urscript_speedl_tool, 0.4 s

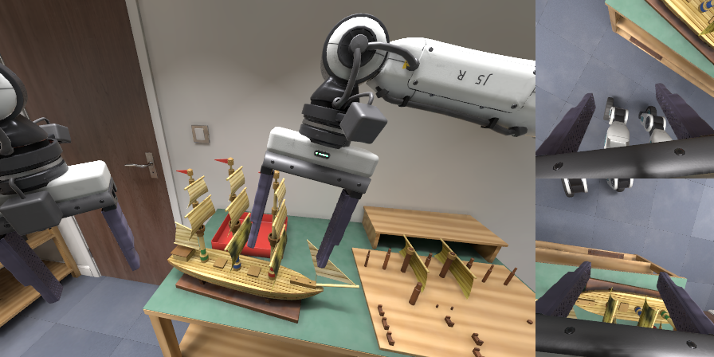R 30 218 240, -23 97 -7, -96 -22 14, 96. L -260 256 223, 2 100 9, 86 -7 50, 88. Base. Camera 624, 0 40 92, 100 0 0

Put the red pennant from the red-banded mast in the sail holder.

speedl(in_tool([-0.067, 0.035, -0.042, -1.03, 0.46, 0.51]), a=5) # right
rq_move(160) # right
speedl(in_tool([-0.008, 0.055, 0.069, -0.06, 0.18, -1.21]), a=5) # left
rq_move(152) # left
set_base([0.000, 0.000, 0.000])
